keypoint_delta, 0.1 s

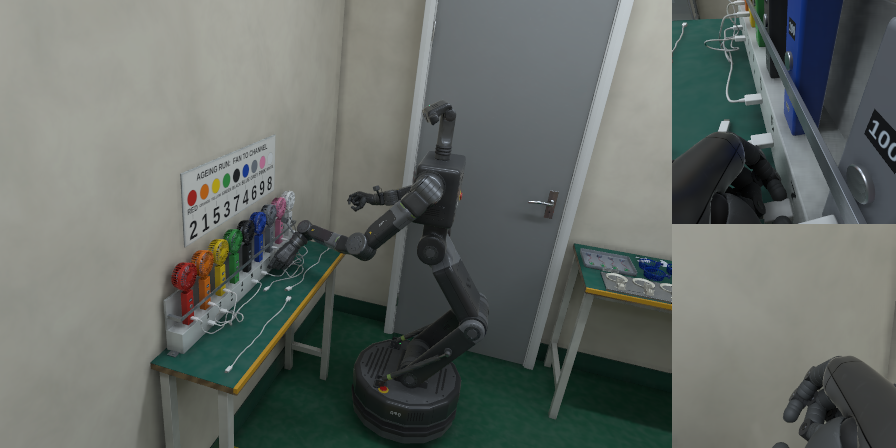R 128 863 2336, -74 66 -10, -42 -34 85, 9, tips 17 30 106, 18 64 108, 7 43 74, -10 41 66, -22 39 59. L -216 993 1891, -57 80 19, 27 -4 96, 4, tips 14 -34 106, 18 -60 109, 7 -44 66, -10 -42 58, -22 -41 53. Base. Camera 1023, 3 38 92, 100 -7 0

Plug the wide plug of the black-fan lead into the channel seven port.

R499500500502502496498499504t500500500i500500500m500500500r500500500l501500500 L499500500504501507500501494t504505502i499494499m499501508r500501506l501501505 B500500500
